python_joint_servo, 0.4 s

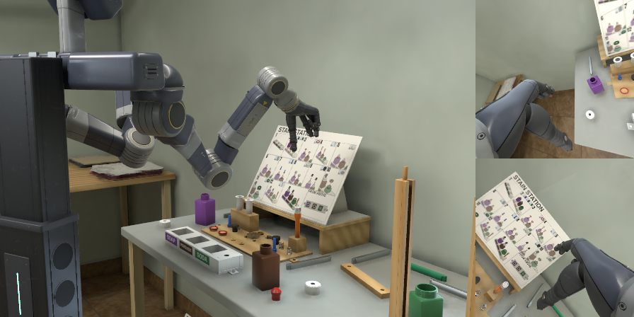R joints 4 57 37 106 -12 -104 -40, 512 -421 359, 23 -15 -96, 95 -16 25, 96, tips 15 -12 123, 24 105 124, 6 106 125, -10 40 67, -21 39 60. L joints -46 69 52 100 -48 -98 -30, 541 147 328, 0 0 -100, -100 0 0, 96, tips 15 12 123, 21 -106 124, 4 -106 125, -13 -107 122, -28 -104 102. Torso joints 641. Base. Camera -936 -930 564, 88 44 -17, 45 -89 0
right.servo_j([0.062, 1.003, 0.642, 1.849, -0.207, -1.823, -0.705])
right.gripper.move(0.096)
right.move_thumb(0.015, -0.012, 0.123)
right.move_index(0.024, 0.105, 0.124)
right.move_middle(0.006, 0.106, 0.125)
right.move_ring(-0.010, 0.040, 0.067)
right.move_little(-0.021, 0.039, 0.060)
left.servo_j([-0.805, 1.208, 0.910, 1.745, -0.843, -1.712, -0.531])
left.gripper.move(0.096)
left.move_thumb(0.015, 0.012, 0.123)
left.move_index(0.021, -0.106, 0.124)
left.move_middle(0.004, -0.106, 0.125)
left.move_ring(-0.013, -0.107, 0.122)
left.move_little(-0.028, -0.104, 0.102)
torso.move(0.641)
base.move(0.000, 0.000, 0.000)

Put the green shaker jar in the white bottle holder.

right.servo_j([0.386, 0.987, 0.356, 1.763, 0.006, -1.722, -0.537])
right.move_index(0.023, 0.106, 0.124)
right.move_ring(-0.011, 0.040, 0.067)
right.move_little(-0.021, 0.038, 0.060)
left.servo_j([-0.804, 1.210, 0.909, 1.744, -0.844, -1.713, -0.531])
